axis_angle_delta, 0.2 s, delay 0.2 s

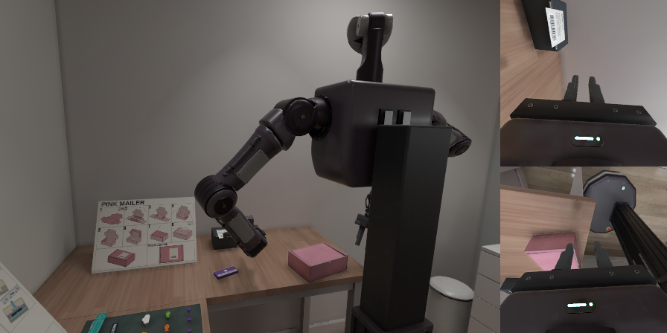R 243 -230 120, -5 34 -94, -99 -16 -1, 40. L 473 222 172, 97 -20 -14, 13 -3 99, 20. Base. Camera -579 546 602, 94 -31 -15, -31 -95 2

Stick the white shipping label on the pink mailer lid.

right position: 0.8 0.8 0.0; rotation: -0.69 0.72 0.07 0.8
left position: 0.8 0.9 -0.6; rotation: -0.63 0.77 -0.09 0.6
base: 3.8 3.5 1.3
